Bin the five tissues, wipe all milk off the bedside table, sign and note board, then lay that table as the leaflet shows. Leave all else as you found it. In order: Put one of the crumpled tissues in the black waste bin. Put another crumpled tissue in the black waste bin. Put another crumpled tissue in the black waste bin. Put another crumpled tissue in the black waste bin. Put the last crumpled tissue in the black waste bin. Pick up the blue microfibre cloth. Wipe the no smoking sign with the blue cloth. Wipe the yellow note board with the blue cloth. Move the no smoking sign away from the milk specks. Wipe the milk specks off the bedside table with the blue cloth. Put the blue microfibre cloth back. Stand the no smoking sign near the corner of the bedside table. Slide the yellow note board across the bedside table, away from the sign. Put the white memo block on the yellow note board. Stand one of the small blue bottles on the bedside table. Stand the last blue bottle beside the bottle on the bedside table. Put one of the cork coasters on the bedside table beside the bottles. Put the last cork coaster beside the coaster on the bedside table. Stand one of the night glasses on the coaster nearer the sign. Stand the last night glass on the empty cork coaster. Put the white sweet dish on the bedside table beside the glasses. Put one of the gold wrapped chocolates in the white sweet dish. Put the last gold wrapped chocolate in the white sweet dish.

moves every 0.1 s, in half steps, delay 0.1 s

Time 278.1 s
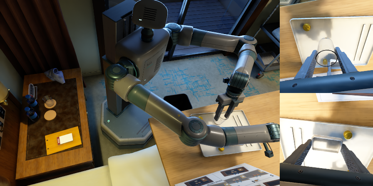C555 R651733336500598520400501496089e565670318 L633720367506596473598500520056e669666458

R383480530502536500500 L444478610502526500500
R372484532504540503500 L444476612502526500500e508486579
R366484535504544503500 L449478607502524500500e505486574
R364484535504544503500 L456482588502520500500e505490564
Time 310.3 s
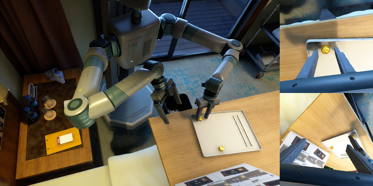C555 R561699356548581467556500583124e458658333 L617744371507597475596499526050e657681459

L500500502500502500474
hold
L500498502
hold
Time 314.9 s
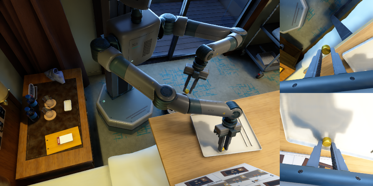C555 R638744325513588455596500527026e545681369 L593723407491597475594500467026e664670476

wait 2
R496498501
hold
R496484501
R496462501
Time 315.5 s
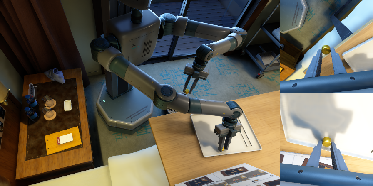C555 R638744325512588455596500527027e545681369 L593723407491597475594500467026e664670476

R483438505
R461424511500498500500
R434430519500494500500
R410452527500490500500e406472410
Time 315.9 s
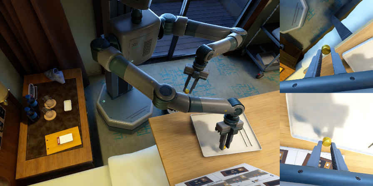C555 R636736326513588455596500527027e543676366 L594723407491597475594500467026e664670476

R390472533500488500500e393482406
R380484538502486500500e391484414
R375488541502486500500
R373488542502486502500
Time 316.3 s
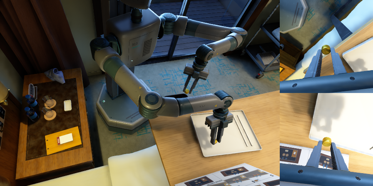C555 R620729331516588455594499533027e525672351 L593723406491597475594500467026e664669476

R373486542502486502500
R371486542502486502500
R371486540502486502500
R371488540502486502500e399490462
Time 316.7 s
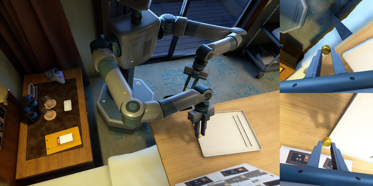C555 R597727340521588457591500542027e501670338 L593723407491597475594500467026e664670476

R373488540502486502500
R373488542502486502500
R375488543502486502500
R379488542502486502500
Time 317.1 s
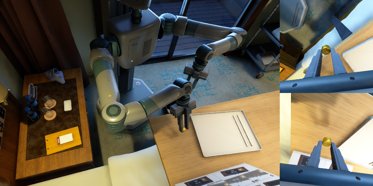C555 R575725347524588459586500550027e483669334 L593723406491597475594500467026e664670476

R390488537502486502500
R409492531502490502500
R435494521502492500500
R465496512
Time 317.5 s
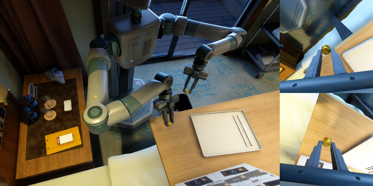C555 R559723353527588461583500556027e471668332 L593723406491597475594500467026e664670476

hold
R495500503500500502500
hold
hold
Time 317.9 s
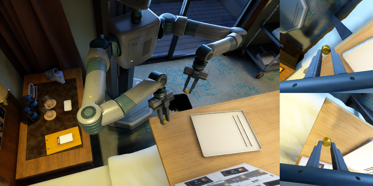C555 R555723354527588462582500558027e467668332 L593723406492597476594500467026e664670476

B498501498
B492503488
B482508473
B471513457
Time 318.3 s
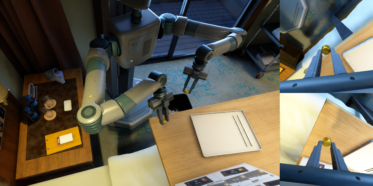C555 R552723355526588461583500556027e461668337 L591724406491597476594500465026e662670474

B462517444
B456519434
B453521429
B453522429
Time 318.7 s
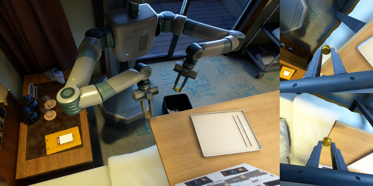C555 R529723365520588457590500543027e439668357 L575723410488597477587500451026e657669466

B456521432
B460518439
B467515450
B476510464
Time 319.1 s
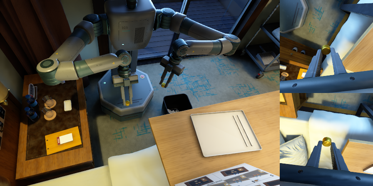C555 R499723385511588454597500523027e407669400 L554723419483597480575500434026e644670455

B488505480
B498502490
B507501488
B515500476
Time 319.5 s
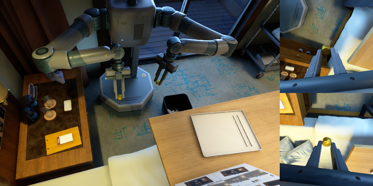C555 R492723390508588454599500517027e402669407 L549723420482597481571500429026e642670451

B522500462
B528500450
B533501440
B537501432
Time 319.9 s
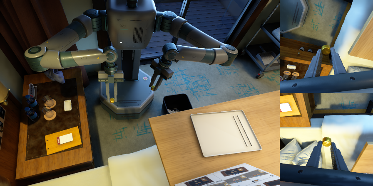C555 R476723382502588453600500505027e388669411 L536723405480597484562500421026e631670421

B540500426
B543499423
B543499423
R498498502 B542500425
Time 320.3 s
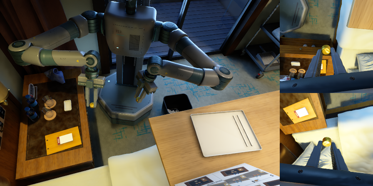C555 R446723374492588454598500483027e366668422 L510723384477597489543500410026e605670377

B539500429
B535500436
B530500445
B524500456
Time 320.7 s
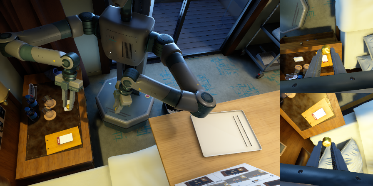C555 R420723372484588456594500465027e352668432 L485723370475597493526500403026e582670352

B517501468
B510501481
B504501491
B501502489
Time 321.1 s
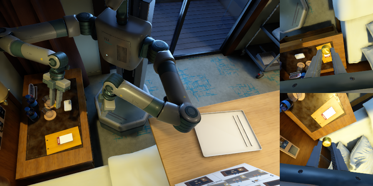C555 R405723374479588458590500456027e344668440 L469723365475597496516500401026e564669336

B502505478
B504508463
B506511451
B507513441
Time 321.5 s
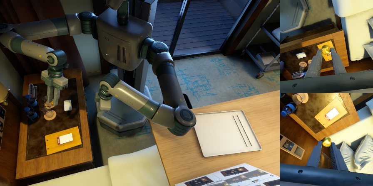C555 R399723379476588460586500449027e343668453 L462723366474597498508500400026e551670328

B508514433
B509515427
B509516424
B509516423
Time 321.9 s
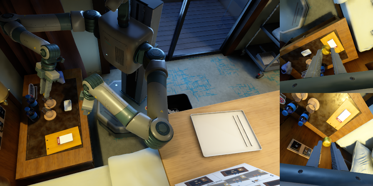C555 R386723393469588464576500435027e343668472 L445723368474597502491500400026e530670317

B509516425
B508515430
B507513438
B506511447
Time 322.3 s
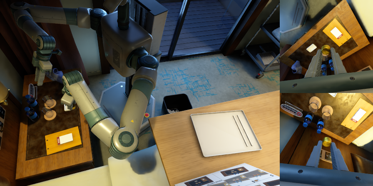C555 R371723415462588473558500418027e350668505 L423723377476597509467500406026e490670306

B505509458
B503506471
B502503485
hold
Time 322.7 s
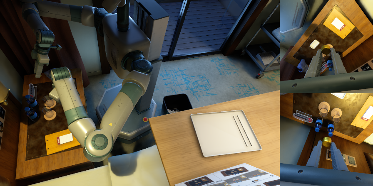C555 R367723427459588477548500412027e354668516 L414723383477597511457500410026e475670305

hold
hold
hold
hold
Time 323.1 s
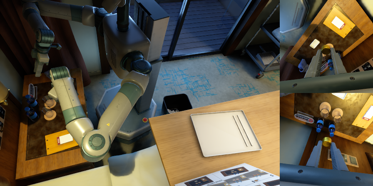C555 R367723427459588477548500412027e354668516 L414723383477597511456500410026e475670305

L494518511500504500500
L488542524500510500500
L476574543500518500500
L466596553500524500500
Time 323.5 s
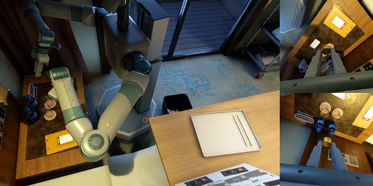C555 R367723427459588477548500412027e354668516 L413728385477597512453500412026e471674306

L461614562500526500500
L460622568500528502500
L459626570500530502500
L459628572500532502500e438586550
